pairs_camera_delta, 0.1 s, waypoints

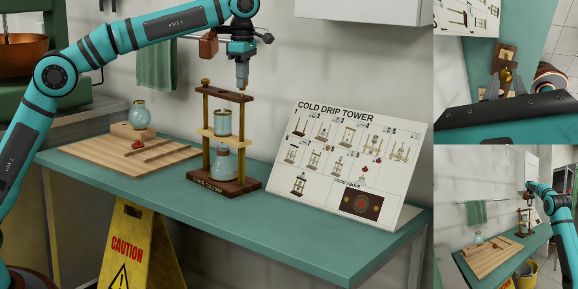R 74 -180 1657, 1 95 31, -39 29 -88, 26. Camera 1466, 0 -95 -31

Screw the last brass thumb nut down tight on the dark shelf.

position x=+0 y=+8 z=+3 grip=-25
